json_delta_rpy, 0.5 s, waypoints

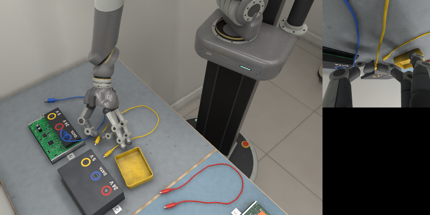R 514 -241 897, 55 25 -79, -28 95 11, 4, tips 0 -16 158, 30 95 176, 0 11 160, -30 102 174. Camera 848 218 1701, -54 -34 -77, -54 84 1

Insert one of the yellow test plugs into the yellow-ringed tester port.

{"arm": {"position": {"x": -16.2, "y": -8.0, "z": 39.5}, "rotation": {"roll": 8.7, "pitch": 10.5, "yaw": -24.2}, "grip": 0.00, "thumb": {"thumb_x": 0.0, "thumb_y": 17.0, "thumb_z": -11.0}, "index": {"index_x": 0.0, "index_y": -0.2, "index_z": 0.1}, "middle": {"middle_x": 0.0, "middle_y": -25.0, "middle_z": -17.0}, "ring": {"ring_x": 0.0, "ring_y": -2.4, "ring_z": 1.6}}}
